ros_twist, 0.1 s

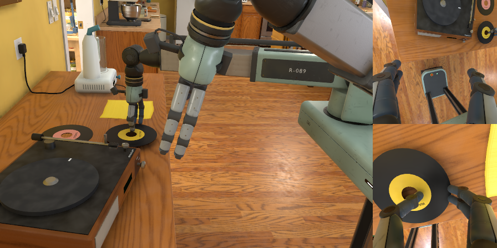R 689 -398 35, 0 0 -100, -20 -98 0, 48, tips 0 -31 146, 12 33 146, -12 34 146. L 577 180 314, 19 -28 -94, -20 -95 24, 126, tips 0 75 145, 12 -74 147, -12 -74 147. Camera 619 679 532, -9 -90 -42, -100 8 5

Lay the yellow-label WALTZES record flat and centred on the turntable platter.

right_twist: {linear: {x: 0.022, y: 0.094, z: 0.141}, angular: {x: 0.10, y: -0.08, z: -0.23}}
right_gripper: {position: 0.033}
right_thumb: {thumb_x: 0.000, thumb_y: 0.000, thumb_z: 0.000}
right_index: {index_x: 0.000, index_y: 0.000, index_z: 0.000}
right_middle: {middle_x: 0.000, middle_y: 0.000, middle_z: 0.000}
left_twist: {linear: {x: 0.000, y: 0.000, z: 0.000}, angular: {x: 0.00, y: 0.00, z: 0.00}}
left_gripper: {position: 0.126}
left_thumb: {thumb_x: 0.000, thumb_y: 0.000, thumb_z: 0.000}
left_index: {index_x: 0.000, index_y: 0.000, index_z: 0.000}
left_middle: {middle_x: 0.000, middle_y: 0.000, middle_z: 0.000}
